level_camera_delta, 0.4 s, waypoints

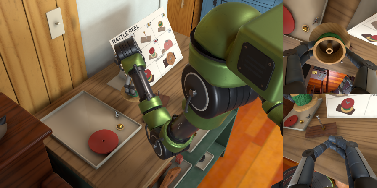R 218 837 963, -80 57 19, 31 13 94, 0, tips 0 -3 145, 12 5 147, -12 5 146. L -21 795 936, 0 100 0, 36 0 93, 64, tips 0 41 142, 12 -41 144, -12 -40 143. Base. Camera 941, 0 67 75, 100 0 0

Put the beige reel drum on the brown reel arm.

R500500500t500501499i500498500m500498500 L596499526500501500485t500488498i500510499m500510499 B500500500
